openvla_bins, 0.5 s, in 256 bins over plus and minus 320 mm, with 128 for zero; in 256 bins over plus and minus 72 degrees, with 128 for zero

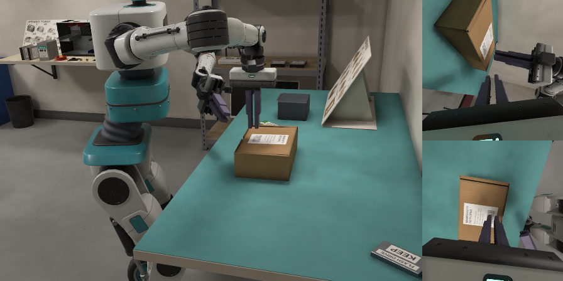R 128 -50 1313, 5 93 37, -96 -6 27, 8. L 42 -76 1361, 30 54 -78, 33 -83 -45, 12. Base. Camera 1379, -5 -93 -38

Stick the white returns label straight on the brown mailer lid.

113 115 94 128 128 128 160 141 94 142 128 128 128 159 128 128 128
